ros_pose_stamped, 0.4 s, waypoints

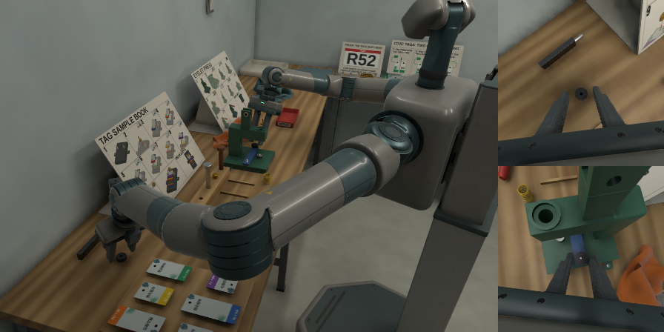R 647 -100 63, 0 37 -93, 100 1 0, 33. L 573 607 35, 42 -7 -91, -16 -99 0, 49. Base. Camera -134 1020 751, 51 -70 -51, -80 -60 3
right_pose: {position: {x: 0.6473, y: -0.1000, z: 0.0632}, orientation: {x: -0.690, y: -0.698, z: -0.134, w: 0.133}}
right_gripper: {position: 0.0332}
left_pose: {position: {x: 0.5730, y: 0.6074, z: 0.0352}, orientation: {x: 0.973, y: -0.081, z: 0.217, w: 0.018}}
left_gripper: {position: 0.0486}
base: {forward: 0.0000, left: 0.0000, turn_left: 0.000}

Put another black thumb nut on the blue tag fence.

right_pose: {position: {x: 0.6474, y: -0.1000, z: 0.0631}, orientation: {x: -0.690, y: -0.698, z: -0.135, w: 0.134}}
left_pose: {position: {x: 0.5779, y: 0.6075, z: 0.0180}, orientation: {x: 0.973, y: -0.077, z: 0.216, w: 0.018}}
left_gripper: {position: 0.0086}
base: {forward: 0.0001, left: 0.0000, turn_left: 0.000}
